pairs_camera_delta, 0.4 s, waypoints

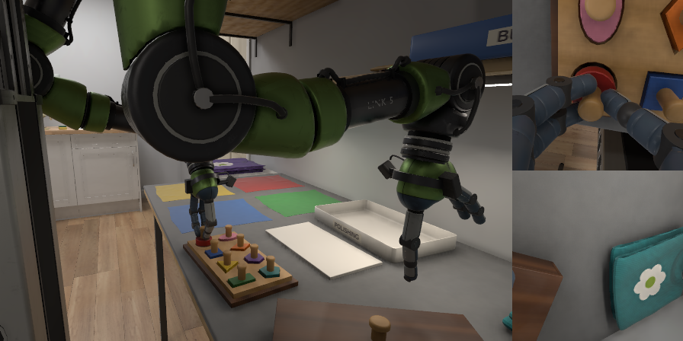R 285 108 487, 42 82 38, 80 -54 28, 126, tips 0 -75 146, 12 74 147, -12 74 147. L -122 145 753, -1 97 23, 51 21 -84, 4, tips 0 10 145, 12 -9 146, -12 -12 146. Base. Camera 1147, 1 -98 -20

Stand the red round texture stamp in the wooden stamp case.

R: position x=+0 y=+0 z=+0 | L: position x=+0 y=+7 z=+1 grip=-4 thumb thumb_x=+0 thumb_y=-6 thumb_z=-2 index index_x=+0 index_y=+4 index_z=-1 middle middle_x=+0 middle_y=+7 middle_z=-3
